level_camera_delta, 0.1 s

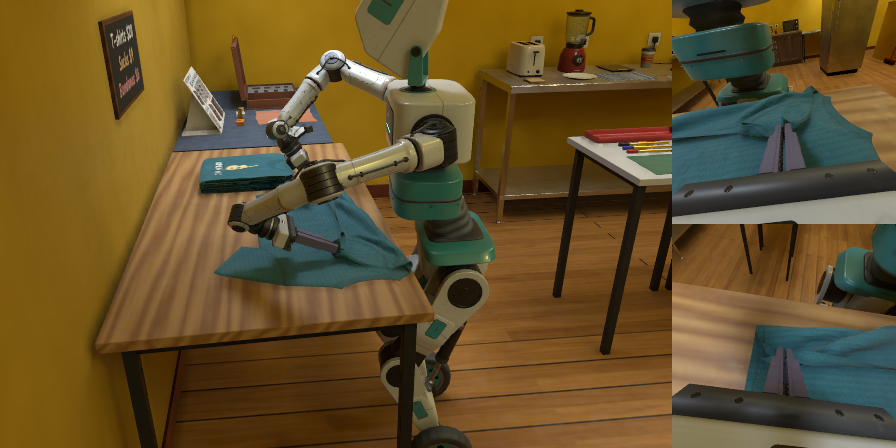R -50 694 1847, 58 81 8, 14 0 -99, 4. L -22 694 1389, 91 40 13, 14 0 -99, 5. Base. Camera 734, -1 41 91, 100 2 0

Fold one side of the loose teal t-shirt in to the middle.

R503496500500500500496 L503496501499500501501 B500500500
